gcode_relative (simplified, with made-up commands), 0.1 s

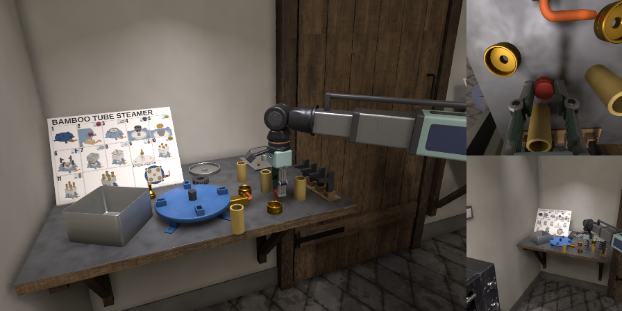R 507 -459 39, 0 0 -100, -1 -100 0, 29. Base. Camera 891 293 430, -29 -90 -31, -95 32 -5

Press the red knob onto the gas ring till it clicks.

G91 G1 X20.3 Y-0.8 Z9.9 A0.0 B0.0 C0.0 S18.9
